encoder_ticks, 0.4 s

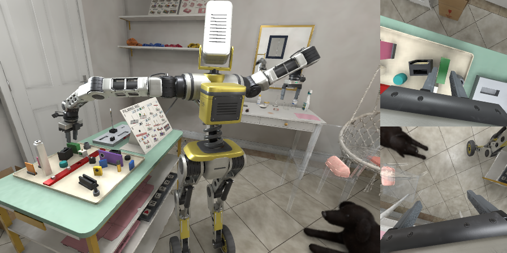R joints 29 129 -54 83 -54 79 143, 192 -649 339, 0 0 -100, 0 100 0, 110. L joints 86 83 -123 47 -67 52 19, 304 740 93, 10 18 -98, 86 -51 0, 31. Torso joints 441. Base. Camera -738 345 560, 89 -27 -37, -28 -96 4
2383,3513,1434,2997,1430,2943,3674,110,3023,2993,645,2588,1281,2636,2269,31,441,0,0,2048

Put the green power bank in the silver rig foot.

2383,3513,1434,2997,1430,2943,3673,110,2906,2938,641,2525,1411,2574,2215,31,441,0,0,2048
